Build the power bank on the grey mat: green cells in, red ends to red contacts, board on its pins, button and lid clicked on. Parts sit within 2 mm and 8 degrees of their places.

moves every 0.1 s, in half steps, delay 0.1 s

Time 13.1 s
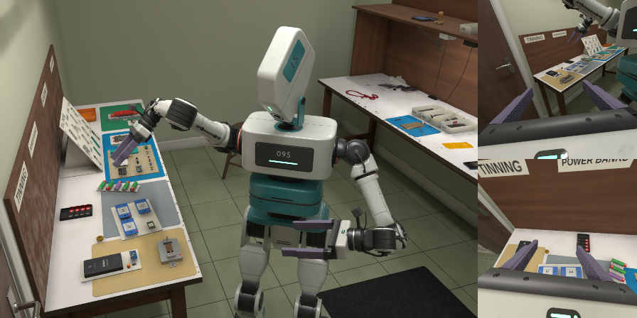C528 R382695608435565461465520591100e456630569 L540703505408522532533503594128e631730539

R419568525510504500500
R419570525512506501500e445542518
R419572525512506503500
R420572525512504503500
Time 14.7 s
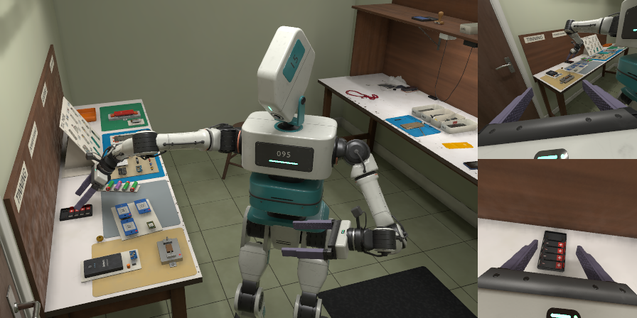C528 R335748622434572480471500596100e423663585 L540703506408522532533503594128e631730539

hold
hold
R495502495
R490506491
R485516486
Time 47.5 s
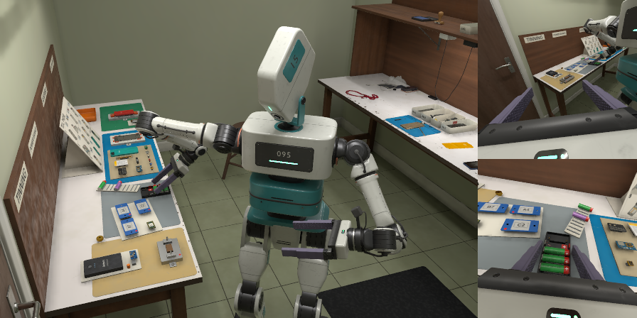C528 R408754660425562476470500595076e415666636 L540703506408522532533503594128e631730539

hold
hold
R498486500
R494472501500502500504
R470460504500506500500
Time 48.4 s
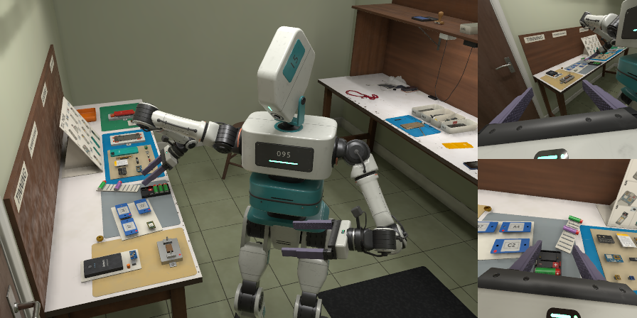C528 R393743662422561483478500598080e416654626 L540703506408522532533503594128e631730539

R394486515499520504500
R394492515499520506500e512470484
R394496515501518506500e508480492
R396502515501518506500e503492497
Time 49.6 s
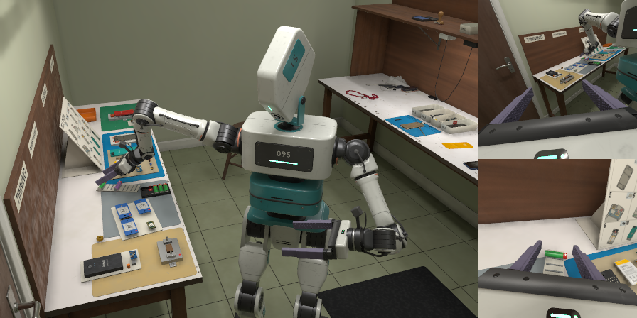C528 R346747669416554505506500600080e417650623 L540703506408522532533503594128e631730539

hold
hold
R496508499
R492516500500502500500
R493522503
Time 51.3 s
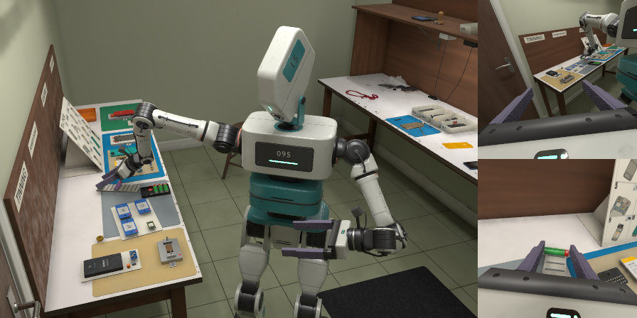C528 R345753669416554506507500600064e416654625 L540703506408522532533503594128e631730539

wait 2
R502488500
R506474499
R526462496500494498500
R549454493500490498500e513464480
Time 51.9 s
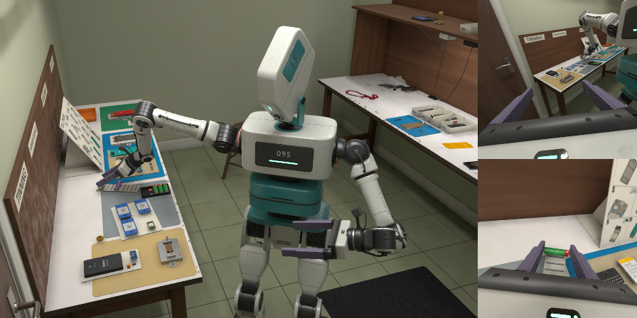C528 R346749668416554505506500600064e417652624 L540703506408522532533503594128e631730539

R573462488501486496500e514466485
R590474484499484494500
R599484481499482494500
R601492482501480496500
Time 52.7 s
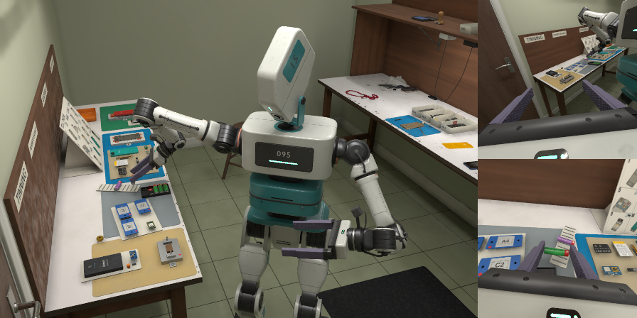C528 R386741661422561486481499598064e418648621 L540703505408522532533503594128e631730539

R579526487500484498500
R558532491500488498500
R532530495
R513522499
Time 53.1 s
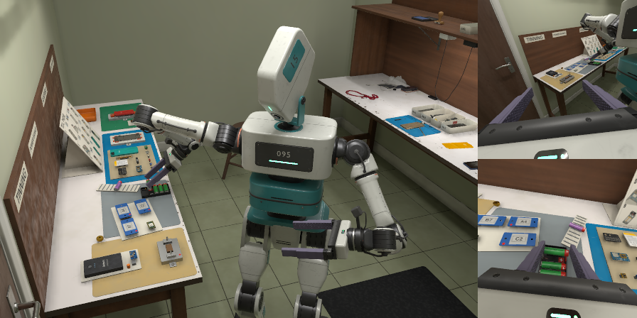C528 R401747659425562478471500596064e416656628 L540703506408522532533503594128e631730539

R502512498500498500500
R500504500
hold
hold
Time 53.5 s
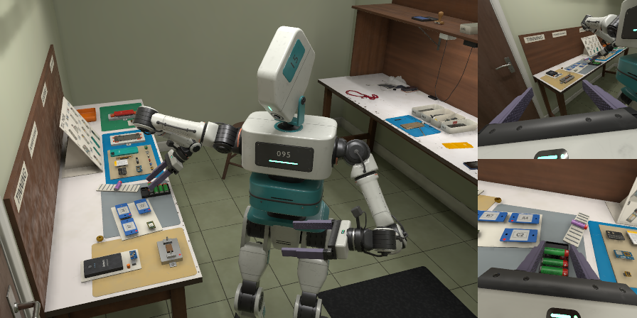C528 R402749659425562477470500595064e415659630 L540703506408522532533503594128e631730539

hold
R500504500500502500500
R500508500
R500512500
R498512502
R498512502
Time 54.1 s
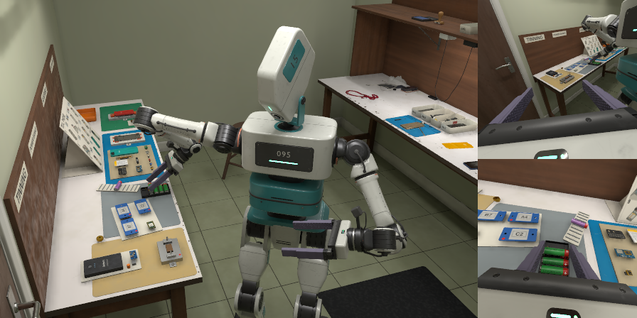C528 R402751659425562477471500596064e415660631 L540703506408522532533503594128e631730539

R500514500
R502514500
R502516500
R502520500
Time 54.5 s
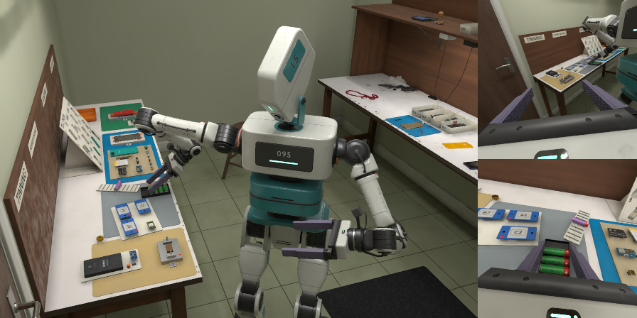C528 R402753659424561477471500596064e415662633 L541703505408522532533503594128e631730539

R502522500
R502518500
hold
hold
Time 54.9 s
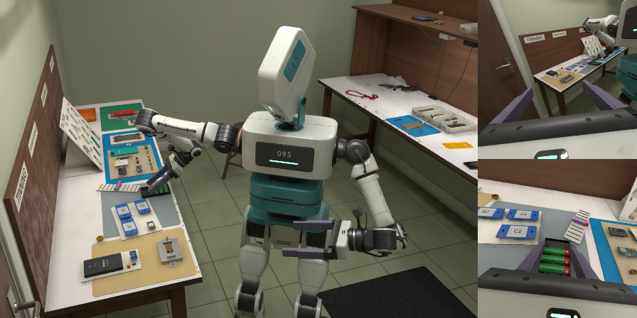C528 R402754659424560477471500596064e415663634 L541703505408522532533503594128e631730539

R502510500
R500504500501500494512
R500502500
hold
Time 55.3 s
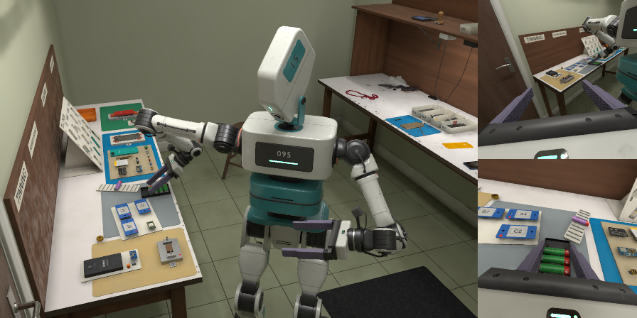C528 R402754659424561477471500596064e415663633 L540703505408522532533503594128e631730539

hold
hold
hold
hold
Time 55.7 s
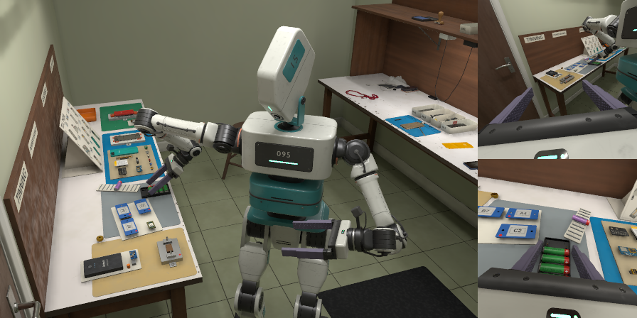C528 R402754659425562477471500596076e415662633 L540703506408522532533503594128e631730539

R500490500
R500476500
R500452500
R500434500
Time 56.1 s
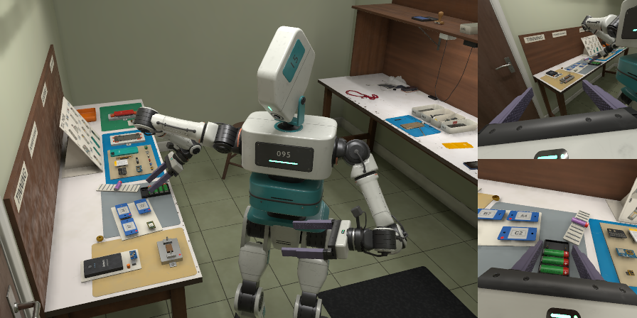C528 R402751659425562477471500596076e415660631 L540703506408522532533503594128e631730539

R500420500
R500414500
R500422500
R500438500e511472472
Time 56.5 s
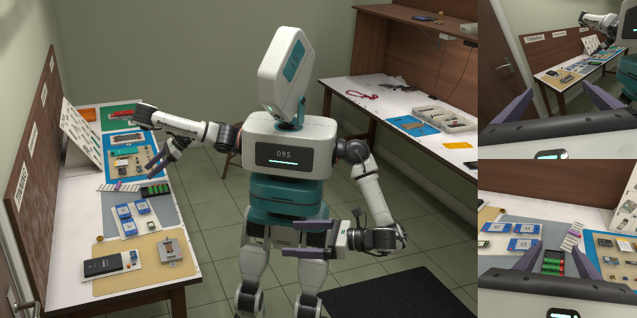C528 R402733659425563478471500596076e417652622 L540703506408522532533503594128e631730539

R498458500e510476484
R498476500e508482494
R500490500e504490499
hold
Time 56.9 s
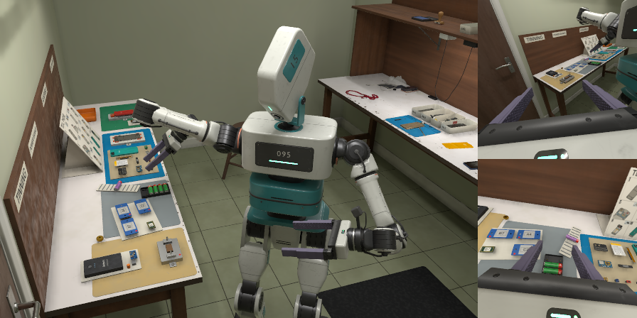C528 R402724659425562477471500596076e419647617 L540703506408522532533503594128e631730539

R500500500
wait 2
B500500497
B499500491
B497500485
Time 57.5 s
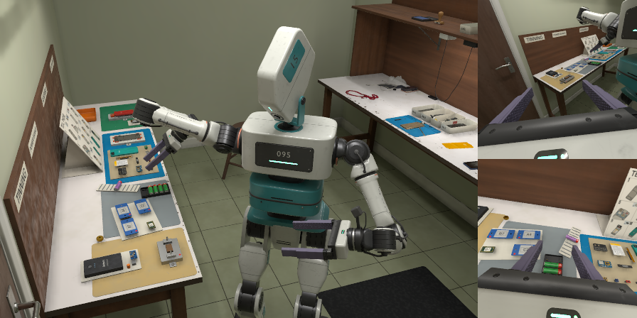C528 R402724659425562477471500596076e419646618 L540703506408522532533503594128e631730539

B496500479
B495500473
L498500500 B494500467
R500500502 B493500461
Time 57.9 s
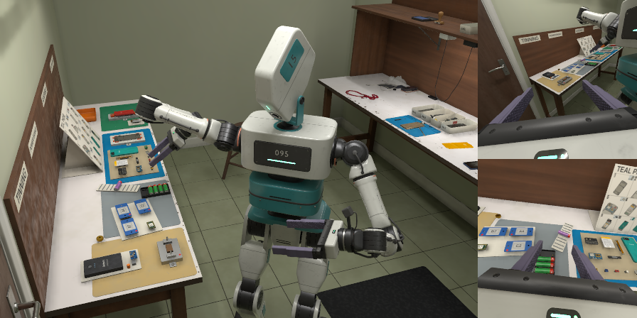C528 R405724670424562482477500597076e420646627 L533703508410522538539503592128e626730536

B492500456
B491501451
B490501446
R502500500 B489501441
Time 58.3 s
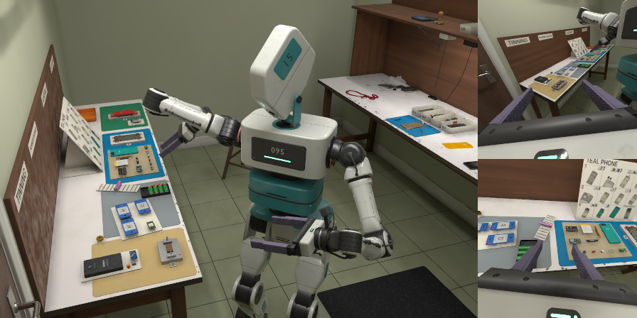C528 R415724693422562492490500600076e423647649 L520703515416522549551503586128e616730530

R502500502500502500500 L500500502 B488500437
B488500434
R500500500 B488501430
B487501426
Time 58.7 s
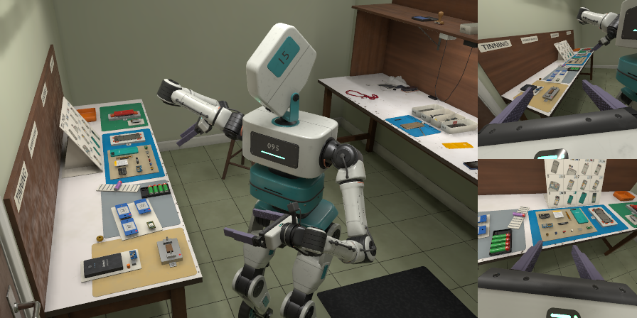C528 R434724723422562508510500599076e433647678 L502703528427522565567503574128e599730524

L500500500 B486501424
B485501422
B485501420
B485501418
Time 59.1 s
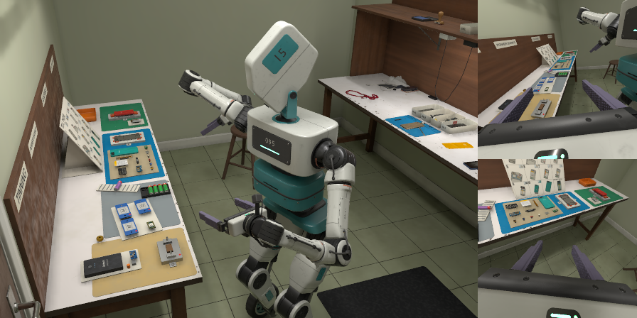C528 R464724753426562526533500594076e453647709 L485703548444522580582503557128e578730521

L500500500500500500500 B485501417
B485502416
R502500500 B485502416
B485501417
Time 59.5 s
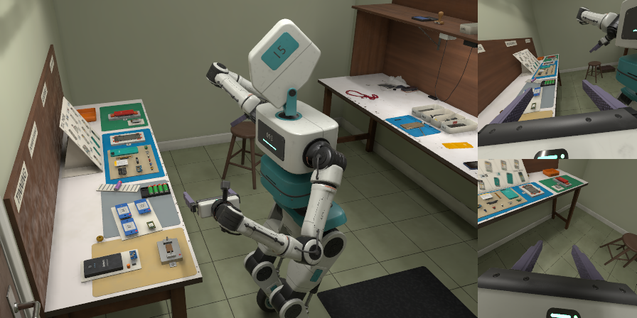C528 R504724777435562544556500583076e482647738 L472703573467522592594503534128e555730524

B485501418
B486501419
B486501421
B486501423
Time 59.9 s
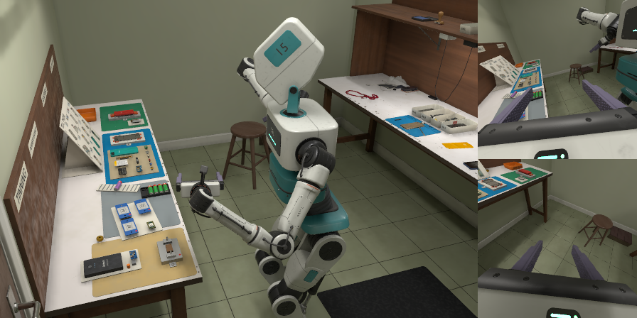C528 R548724790448562559575500566076e517647758 L466703601491522597600503509128e534730532

B486501426
R500500500 B487501429
B488501432
R498500500500500500500 B489501436
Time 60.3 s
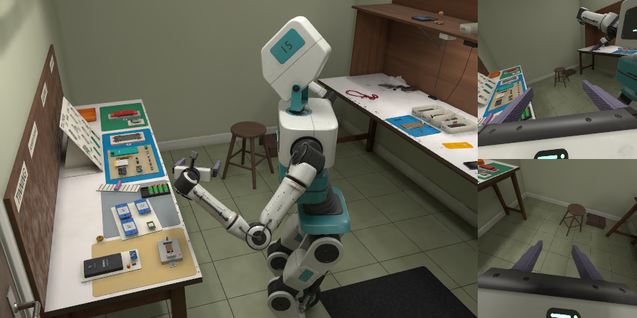C528 R590724792463562569588500547076e553647767 L467703627513522597599503486128e517730544

B489500440
B490500444
B491500449
L498500498 B492501454
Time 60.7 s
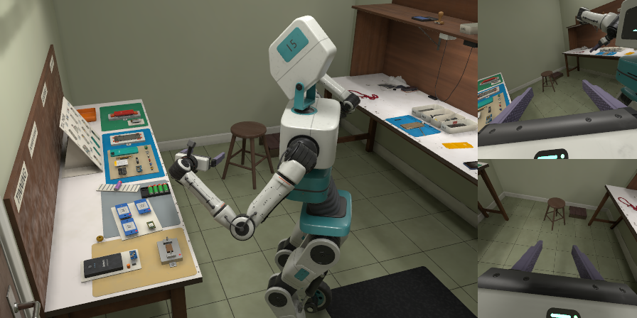C528 R624724786477562575596500530076e583647769 L472703648531522592594503467128e506730557

B492501460
B493500466
R500500502 B495500471
B496500476
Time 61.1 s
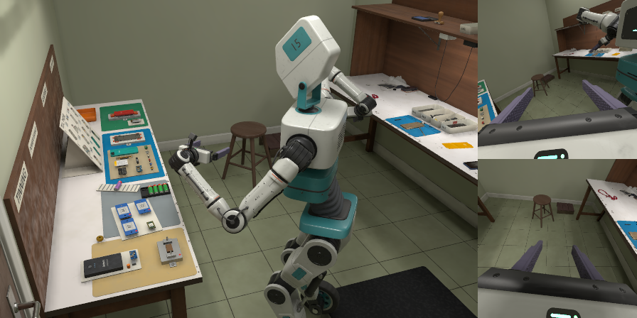C528 R646724779486562577599500517076e603647767 L477703660543522588590503456128e500730566

B497500483
R498500500 L498500498 B498500489
hold
hold
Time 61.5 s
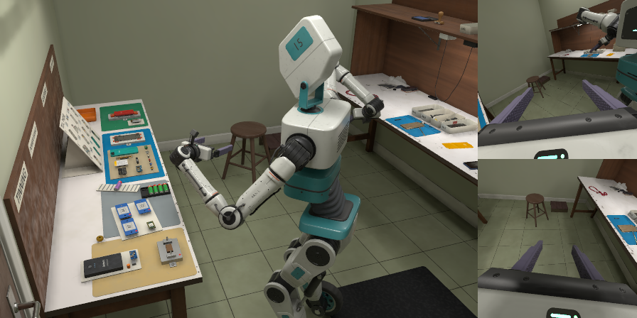C528 R655724775491562578599500511076e611646765 L480703666548522585587503451128e497730571

hold
hold
L496502491501500513460
L488506479504500528460
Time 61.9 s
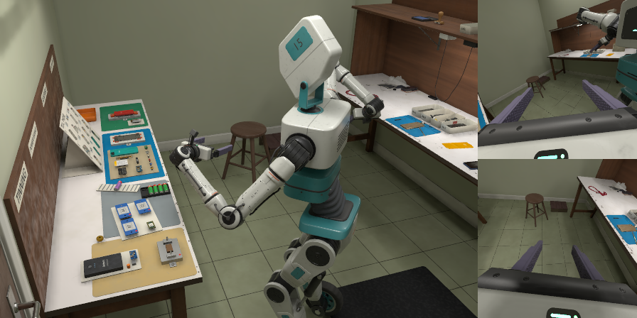C528 R655724775491562578599500511076e611646765 L480703666548522585587503451128e497730571

L478512462509502551460
L467516445510506574460
L460518433508510590460
L457520427505514597460
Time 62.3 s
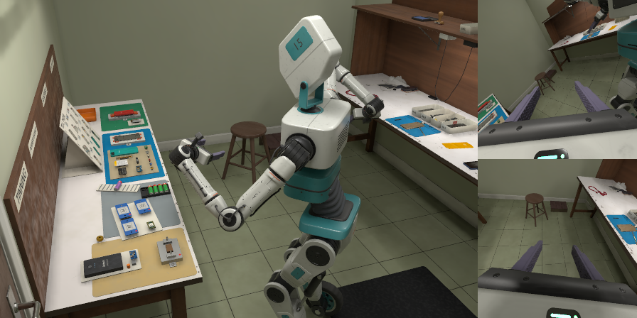C528 R655724775491562578599500511076e611646765 L475705658539534586578538450088e497728565

L456522422500520600460
L456522422494526599460
L456522422488532596460
L454520422483534594471
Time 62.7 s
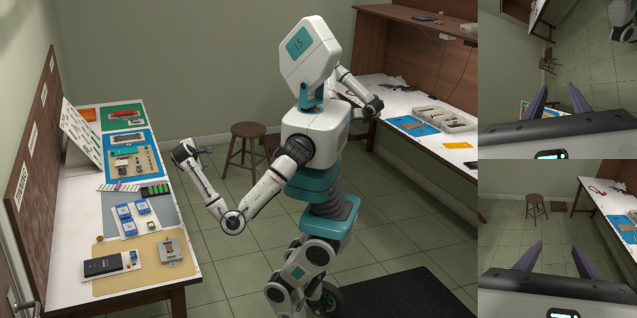C528 R655724775491562578599500511076e611646765 L465710641517554582524579443048e499724553

L454520422477538593500e516466440
L456520422473542590500e520462437
L457520420468546585500
L455520418461548581500
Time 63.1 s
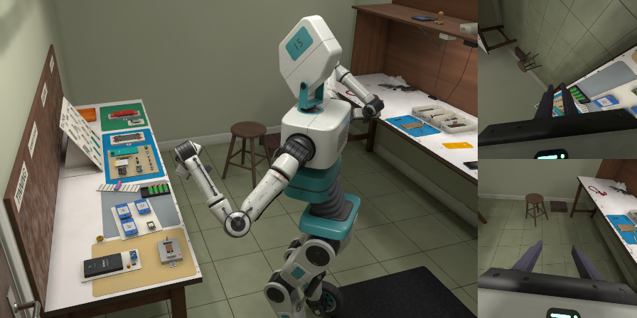C528 R655724775491562578599500511076e611646765 L455714624494570571453560436019e502717541

L455520418456550578500
L457520418450552575500
L457520418445554570500
L455520418440556564500
